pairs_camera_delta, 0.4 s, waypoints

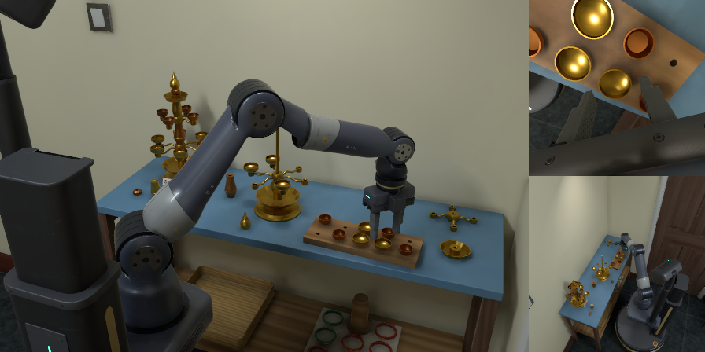R 289 132 1278, 1 89 46, 93 -17 31, 50. Base. Camera 774, -1 -89 -46

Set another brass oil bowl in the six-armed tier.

position x=-1 y=+29 z=+12 | base forward=+0 left=+0 turn_left=+0.0
